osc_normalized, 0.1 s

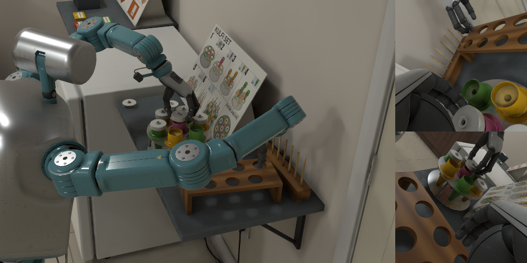R 630 -314 132, 0 0 -100, -3 100 0, 48, tips 15 15 124, 21 78 125, 4 78 125. L 546 -27 140, 0 0 -100, -72 70 0, 43, tips 15 -17 124, 21 -75 125, 4 -76 125. Base. Camera -169 -1404 1055, 42 74 -53, 88 -48 3

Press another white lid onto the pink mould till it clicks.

[0.000, 0.000, 0.000, 0.000, 0.000, 0.000, 0.00, 0.000, 0.000, 0.000, 0.000, 0.000, 0.000, 0.000, 0.000, 0.000, 0.005, 0.004, -0.019, 0.000, 0.000, 0.000, 0.41, 0.000, 0.000, 0.000, 0.000, 0.000, 0.000, 0.000, 0.000, 0.000, 0.000, 0.000, 0.000]
